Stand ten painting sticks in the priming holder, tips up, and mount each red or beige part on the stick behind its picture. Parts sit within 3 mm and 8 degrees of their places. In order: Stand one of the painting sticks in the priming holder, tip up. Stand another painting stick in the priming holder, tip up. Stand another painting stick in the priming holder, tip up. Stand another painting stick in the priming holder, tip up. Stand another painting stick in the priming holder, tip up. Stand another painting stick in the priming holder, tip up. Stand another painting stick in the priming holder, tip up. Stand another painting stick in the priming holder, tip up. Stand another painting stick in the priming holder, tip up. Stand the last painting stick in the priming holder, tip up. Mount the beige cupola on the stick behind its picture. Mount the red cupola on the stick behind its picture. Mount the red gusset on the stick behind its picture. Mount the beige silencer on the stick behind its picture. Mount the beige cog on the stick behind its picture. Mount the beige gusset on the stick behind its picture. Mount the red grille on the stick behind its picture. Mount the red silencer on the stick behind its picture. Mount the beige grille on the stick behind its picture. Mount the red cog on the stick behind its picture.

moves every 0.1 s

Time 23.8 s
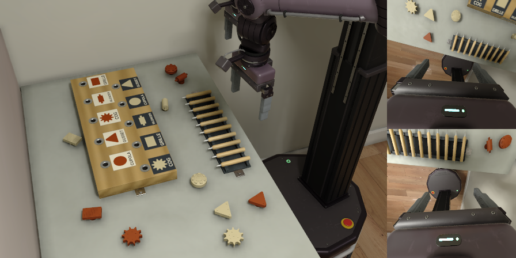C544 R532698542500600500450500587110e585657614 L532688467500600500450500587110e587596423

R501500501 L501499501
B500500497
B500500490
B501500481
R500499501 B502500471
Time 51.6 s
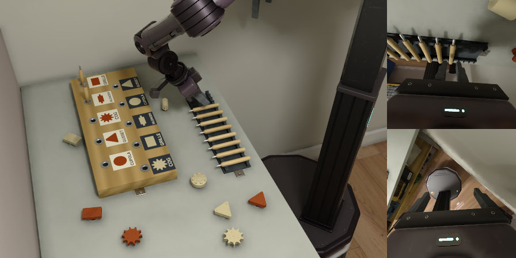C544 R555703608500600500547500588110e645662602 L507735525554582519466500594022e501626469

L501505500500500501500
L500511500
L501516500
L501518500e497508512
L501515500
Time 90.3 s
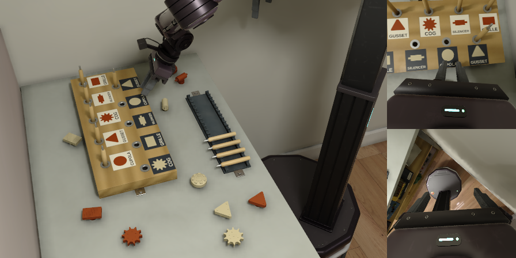C544 R555703608500600500547500588110e645662601 L461731530451587492483500599022e498624474

L534502478503497481500
L534501478503497481500
L534500478504497481500
L534500478504497482500
L534500478504497482500
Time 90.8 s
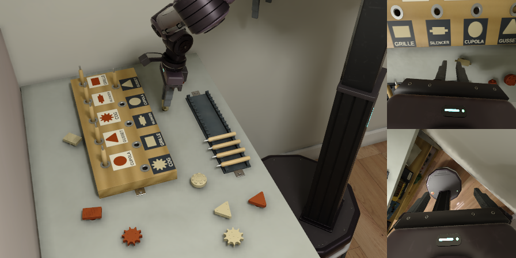C544 R555703608500600500547500588110e645662601 L479732518485599497477500597022e503619462

L534500479504497481500e505489488
L533500479504497481500
L533499479504497482500
L534499478505498482500
L534499478505498482500
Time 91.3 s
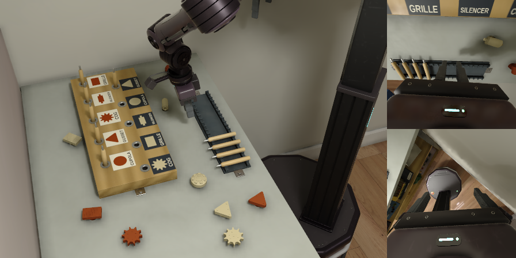C544 R555703608500600500547500588110e645662601 L497732506520598506473500596022e507614454

L533500479505497482500
L533500479506497482500
L532500480506497482500
L530500481505497483500
L526501483504498487500
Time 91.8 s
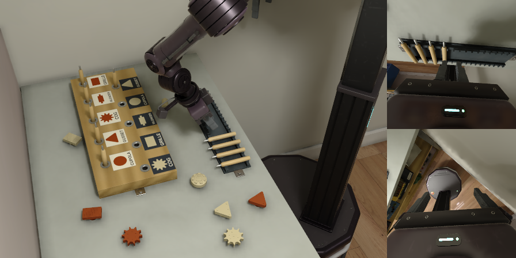C544 R555703608500600500547500588110e644662601 L514732495550585517467500594022e511613451

L520503487503499492500
L513504491501500496500
L507505496
L503504499
hold
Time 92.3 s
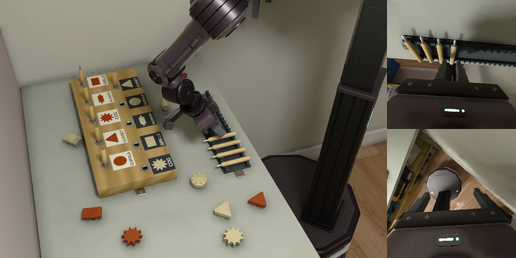C544 R555703608500600500547500588110e644662601 L518735492554582519467500594022e511615451

hold
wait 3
L501505501
L501511502
L501516502
L501518501
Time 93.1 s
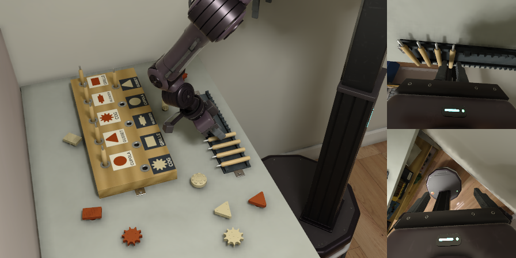C544 R555703608500600500547500588110e644662601 L518739492554582519467500594022e510618453

L501514501
L501508500
L501503500
hold
hold
L501499500500500500478
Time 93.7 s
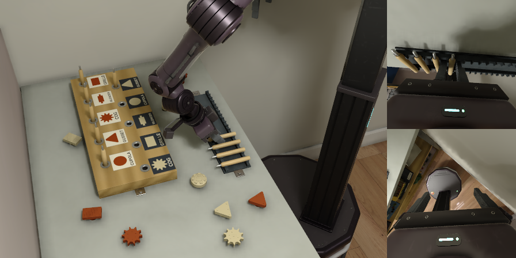C544 R555703608500600500547500588110e645662601 L518744492554582519467500594022e510621455

hold
hold
L501499501
hold
hold
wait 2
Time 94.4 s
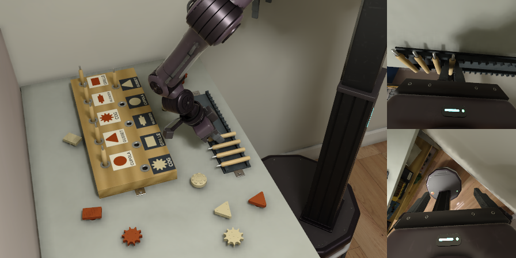C544 R555703608500600500547500588110e644662601 L518744492554582519467500594011e510621455

L501490500e499491497
L499480501500500501500
L491476504498501506500
L484478507496502512500
L477482509495502515500
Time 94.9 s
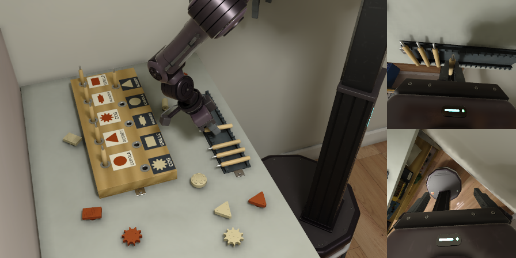C544 R555703608500600500547500588110e645662601 L514735494546587515468500595011e511613451

L473486511495502517500
L471489512494503518500
L470490512494503518500
L470491512495502518500
L470492513496502518500
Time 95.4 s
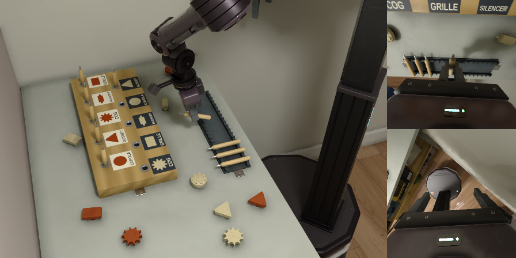C544 R555703608500600500547500588110e644662601 L497729500516599504473500596011e512609449

L469493513495503519500
L469493513495503519500
L469493514496503518500
L469493514496503518500
L468493514496503519500e492505509
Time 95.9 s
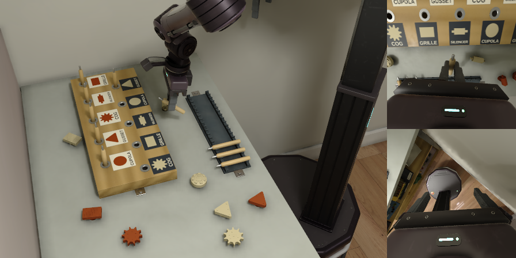C544 R555703608500600500547500588110e645662601 L479725507481598496478500598011e509612451

L468494514496502519500e492506509
L469494513496502519500e493507509
L470495513497503519500e494508510
L469495514497503519500
L469495514497503519500
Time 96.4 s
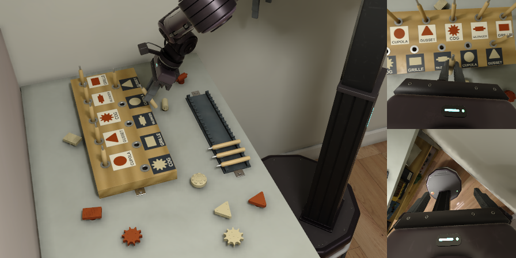C544 R555703608500600500547500588110e645663601 L461723514448585491483500599011e506616457

L470495514497503519500
L470496515497503519500
L471498514498503518500e485507525
L474499513498503516500
L479501511499502512500
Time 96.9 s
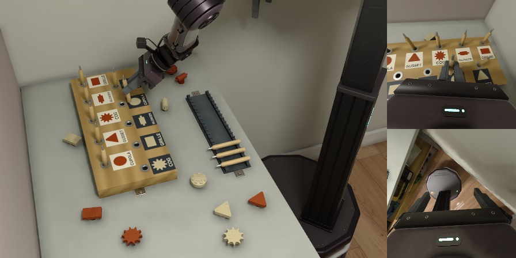C544 R555703608500600500547500588110e645662602 L444722522423562490488500599011e499620468

L486505508500501507500
L494506504
L500505501
L501502500
L501500500
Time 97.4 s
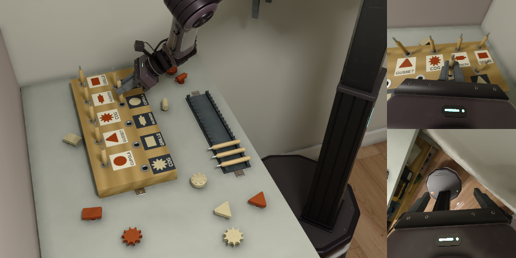C544 R555703608500600500547500588110e645662602 L440724524419558491489500599011e498623473

hold
hold
hold
L502501501499500501500
L502504501
L502508501
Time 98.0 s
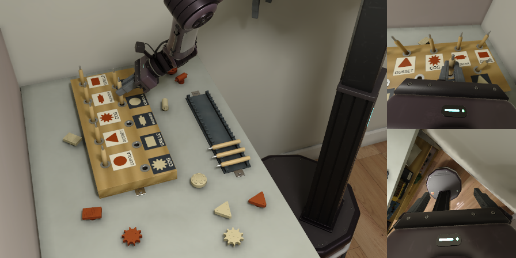C544 R555703608500600500547500588110e645662602 L440726524418557491489500599011e498624474

L502511501
L501513500
L501514500
L501511500
L501508500500501500500
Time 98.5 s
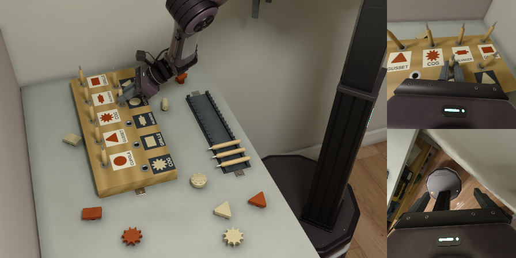C544 R555703608500600500547500588110e645662602 L440733524418557491489500599011e498629478

hold
hold
L501500500
hold
L501500500500500500511
hold
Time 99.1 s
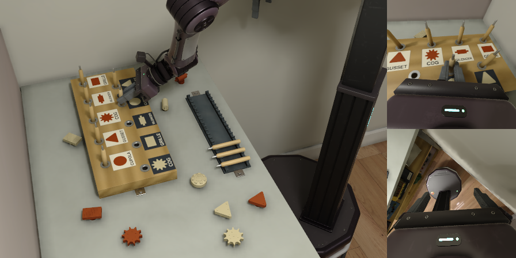C544 R555703608500600500547500588110e645662602 L441734524418557492490500599011e498629478

hold
hold
hold
hold
L503498500
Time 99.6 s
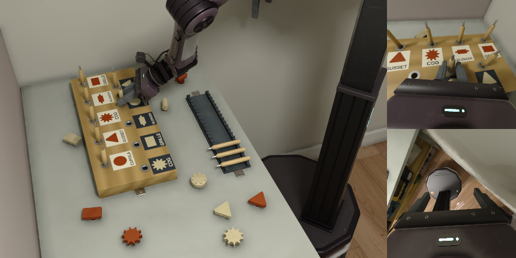C544 R555703608500600500547500588110e645662602 L440734524418557491489500599022e498629478

L510494500e498495499
L518490499500499499500e498492494
L525492495500499494500e503490483
L529496489501498488500e509490473
L530498485502497484500e513490469
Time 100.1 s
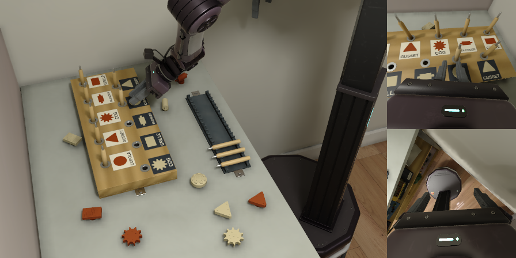C544 R555703608500600500547500588110e645662602 L452731521427567490487500599022e500625471

L531500485503498482500
L531501484503498481500
L531500484502497481500
L531500484503497482500
L531501484503497482500
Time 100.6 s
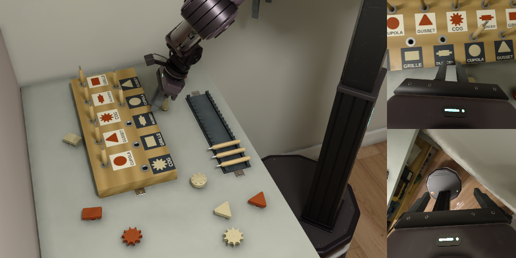C544 R555703608500600500547500588110e645662601 L469732512454589492483500598022e507619457

L532501483503497481500
L532500484503497481500
L532500484503497481500
L532500484504497481500
L532500484504497482500e504490493
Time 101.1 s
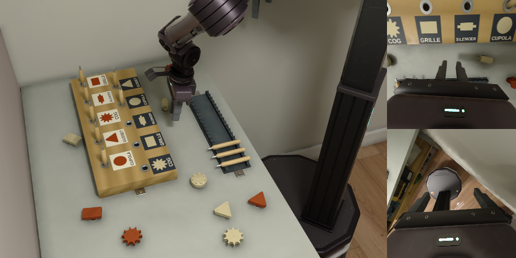C544 R555703608500600500547500588110e645662601 L486732503489599497477500597022e511613451

L532500484504497482500e503490494
L531500485505497482500
L531499485505498482500
L531499484505498482500
L531499485505497482500
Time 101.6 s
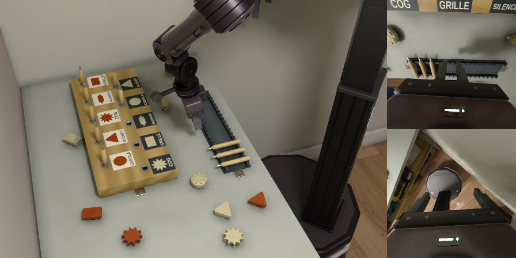C544 R555703608500600500547500588110e644662601 L503732494523597507472500596022e513609447

L532500484505497482500
L531500485505498482500
L529500485505498483500
L527501487505498485500
L522502489504498489500
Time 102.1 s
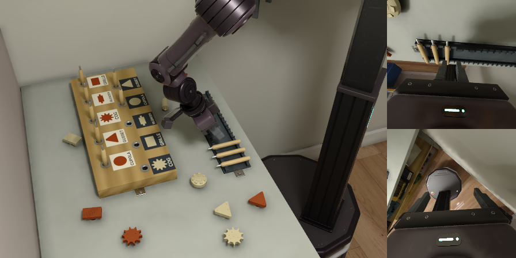C544 R555703608500600500547500588110e644662601 L518733486551584517468500595022e514611447

L517503492502499493500
L510505495
L505505498
L501503500
hold
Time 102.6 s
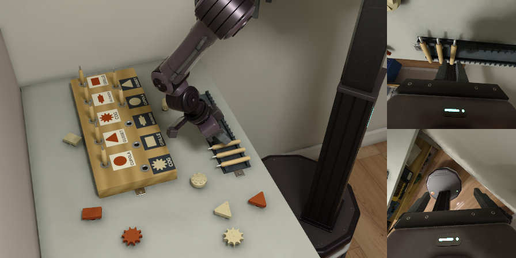C544 R555703608500600500547500588110e644662601 L521735484554582518468500595022e514613448

hold
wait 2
L501504501
L500510502500499500500
L500515502
L500517500
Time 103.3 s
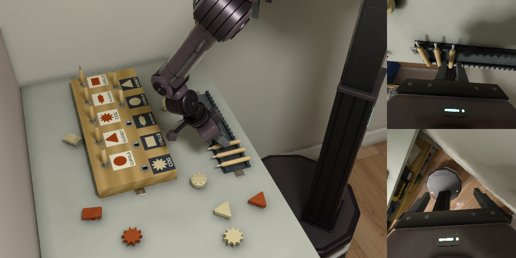C544 R555703608500600500547500588110e644662601 L521739485554582519467500594022e513616450

L501514500
L501508501
L501503500
hold
hold
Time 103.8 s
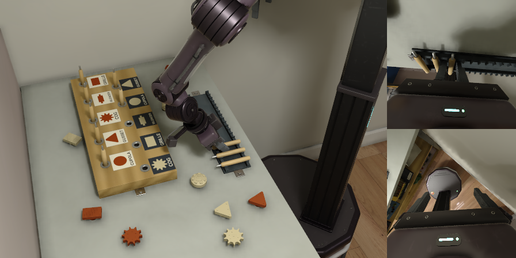C544 R555703608500600500547500588110e645662601 L521744484554582519467500594022e512619452

L501499501500500500478
hold
hold
hold
hold
hold
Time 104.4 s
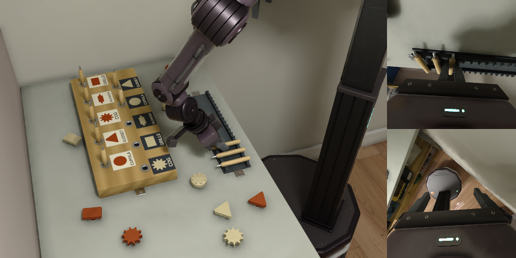C544 R555703608500600500547500588110e644662601 L521744484554582519467501594011e512619452

hold
hold
L501489501
L499480501500500502500
L493477501498502507500
L486479502496504512500
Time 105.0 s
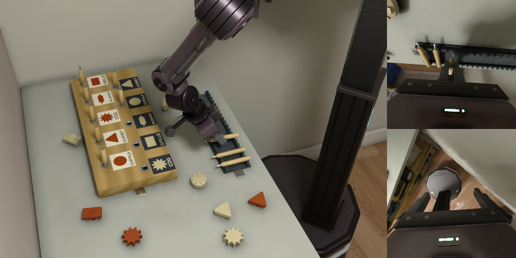C544 R555703608500600500547500588110e644662601 L518736485548586516469500595011e514613448

L480482504495505516500
L475486506495505517500
L474489506495505518500
L473490506496505518500
L472491506496505518500
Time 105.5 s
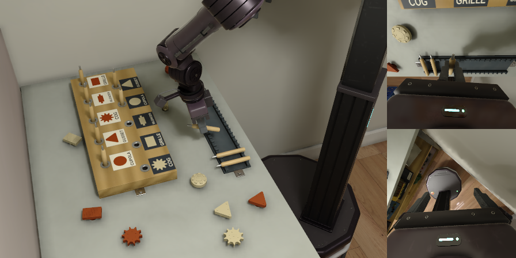C544 R555703608500600500547500588110e644662601 L504729488519598504478500598011e517605444

L472492506496505518500
L471492507497505519500
L471492508497505519500
L471493508497506519500
L471494508498506519500
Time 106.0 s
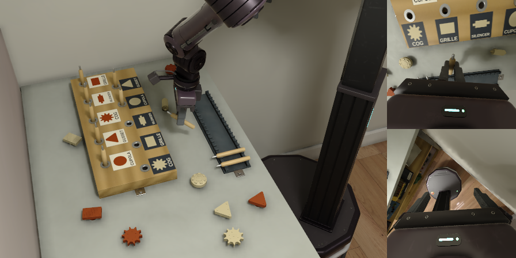C544 R555703608500600500547500588110e644662601 L487725492484599498488500599011e518603443

L471494508499505518500
L471493508499505518500
L471494509499505519500
L471494509500505519500
L471495509500506519500
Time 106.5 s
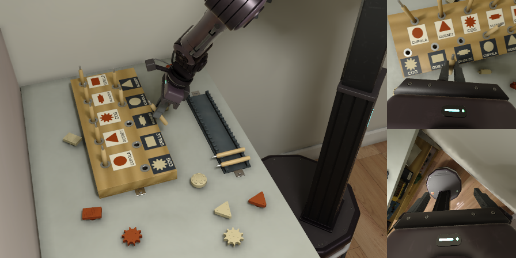C544 R555703608500600500547500588110e644662601 L470723496451587500498499600011e518605443

L471495509500506519500e494510506
L471495509501505519500
L471495510501505519500
L474498509501505519500
L476499509501505517500
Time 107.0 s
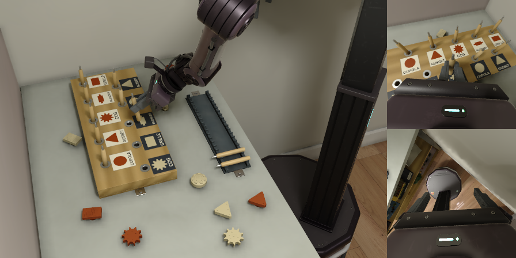C544 R555703608500600500547500588110e644662601 L454721501424565506508500600011e515613447

L481502508501504513500
L486505506501503508500
L493506503
L499505501
L502503501
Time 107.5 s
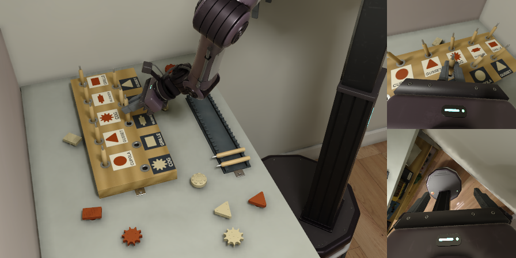C544 R555703608500600500547500588110e644662601 L448724502419557510512500599011e513620452

hold
hold
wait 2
L501501500500500501500
L501505501
L501509501
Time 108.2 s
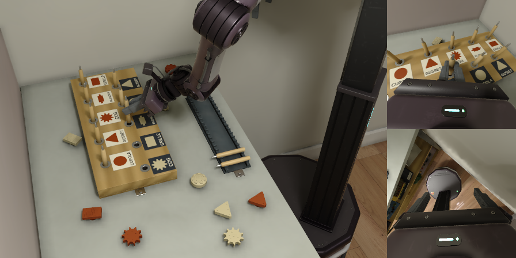C544 R555703608500600500547500588110e644662601 L449725502418557510512500599011e513622453

L501511501
L501513500
L500515500
L501511500e497508508
L501507501
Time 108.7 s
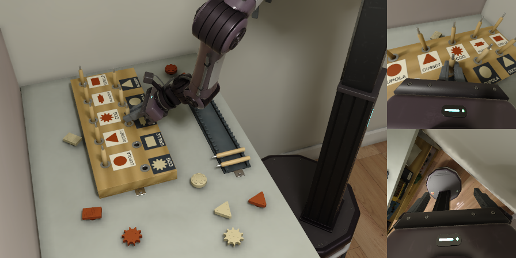C544 R555703608500600500547500588110e644662601 L448733502418557510512500599011e512627456

L501503500
hold
L501500500
hold
L501500501500500500511
hold
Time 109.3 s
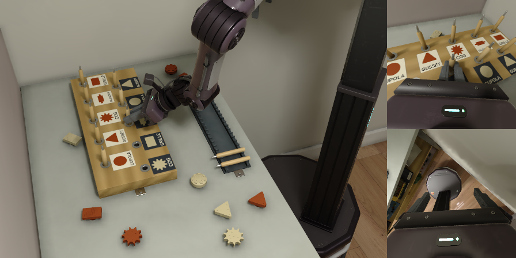C544 R555703608500600500547500588110e644662601 L448734502418557510512500599011e512627457

hold
hold
L503498500
L510493499
L518490497499499499500
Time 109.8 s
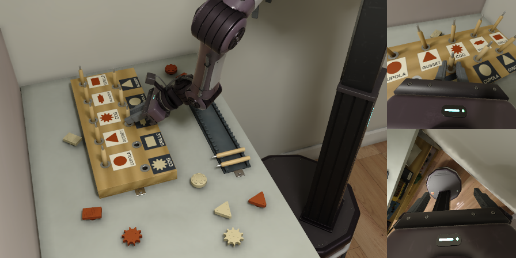C544 R555703608500600500547500588110e645662601 L451732502419557510511500599022e512627456

L524492493499498493500
L526496491499496487500
L527499490499495484500
L528500490499495482500
L529500489499495482500
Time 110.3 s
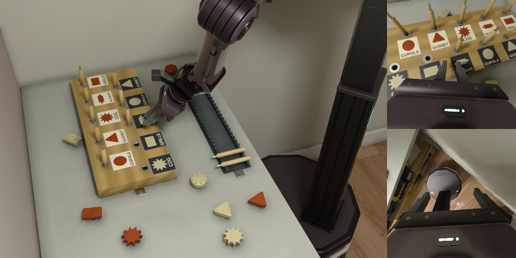C544 R555703608500600500547500588110e644662601 L465731497436577503503499600022e515616448

L529501489499495482500
L529501489500495481500
L529500489500495481500
L530500489500494481500
L530501489501494481500
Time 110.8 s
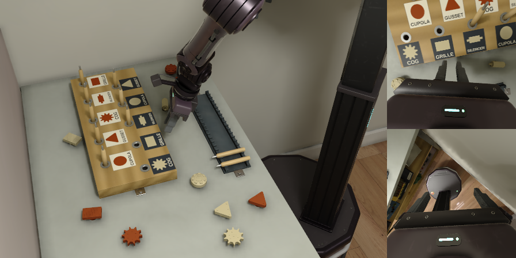C544 R555703608500600500547500588110e644662601 L481732491466594498493500600022e517607444

L530501489502495481500
L530500490502495481500
L530500490502494481500
L529500490502494481500
L529500491503495481500
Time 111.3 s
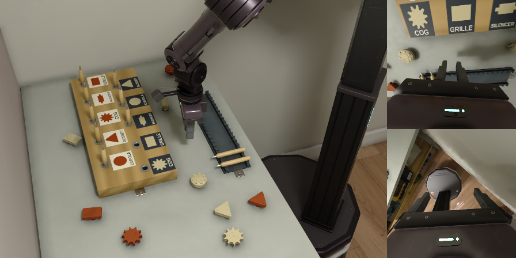C544 R555703608500600500547500588110e644662601 L497732485502600501483500598022e518604443

L530499491503495482500
L530499490504495482500
L530500491504495482500
L529500492504495482500
L529500492505495482500
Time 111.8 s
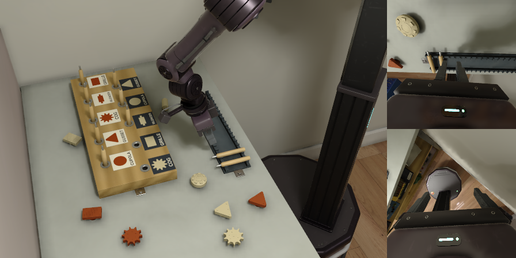C544 R555703608500600500547500588110e644662601 L512732480535593510473500596022e518605443

L528500491505495483500
L526501492505496484500
L521502494504497489500e493507506
L516504495502498493500e497505504
L508505498e498506503
